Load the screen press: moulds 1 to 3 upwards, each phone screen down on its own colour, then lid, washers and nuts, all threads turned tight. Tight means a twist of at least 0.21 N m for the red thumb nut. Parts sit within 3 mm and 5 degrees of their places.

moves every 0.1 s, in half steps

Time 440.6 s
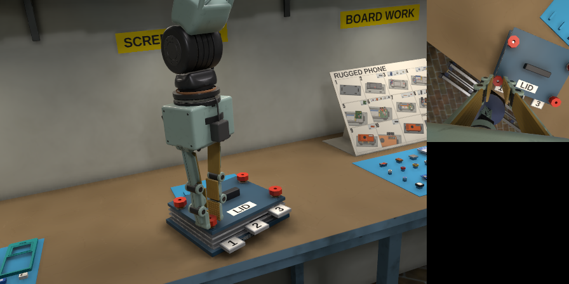C519 R487594425500600500571500571028e531413372

R503500500500588500500
R503500500500586500500
R503500500500586500500
R503500500500586500500
R503500500500588500500
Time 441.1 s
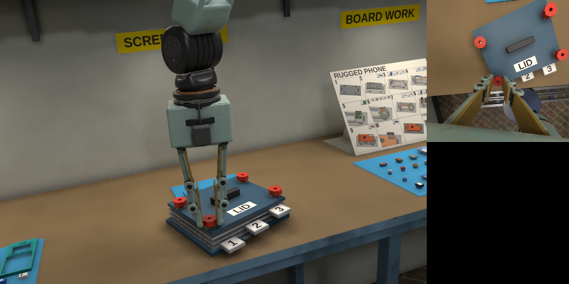C519 R487594425500600500600500501028e531413372

R503500500500588500500
R503500500500588500500
R503500500500586500500
R503500500500586500500
R503500500500588500500
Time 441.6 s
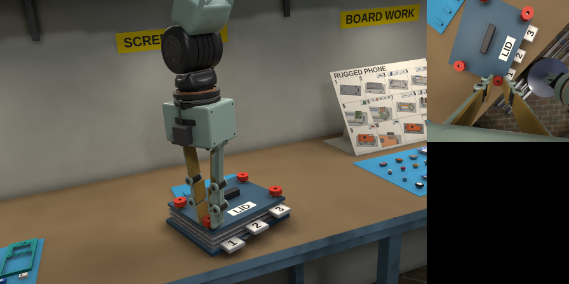C519 R487594425500600500573500432028e531413372

R503500500500588500500
R503500500500588500500
R503500500500588500500
R503500500500588500500
R503500500500588500500
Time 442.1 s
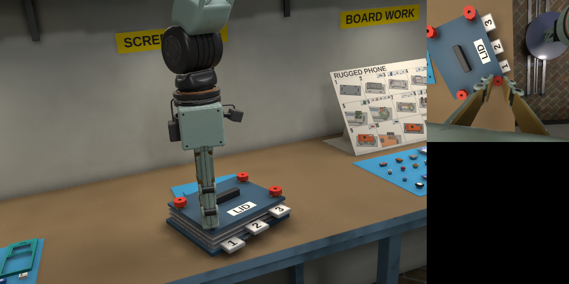C519 R487594425500600500504500400028e531413372

R503500500500588500500
R503500500500588500500
R503500500500582500500
R501500501500554500500
hold
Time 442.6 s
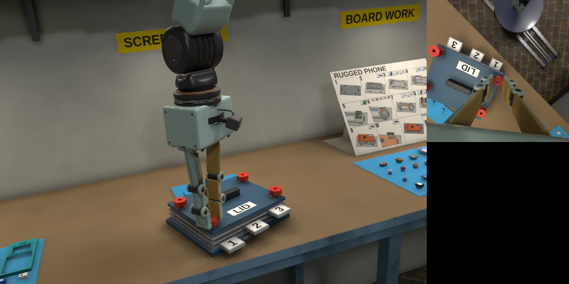C519 R487594425500600500441500419028e531413373

hold
hold
R501500501500502500510
R501500501500502500508
hold
hold
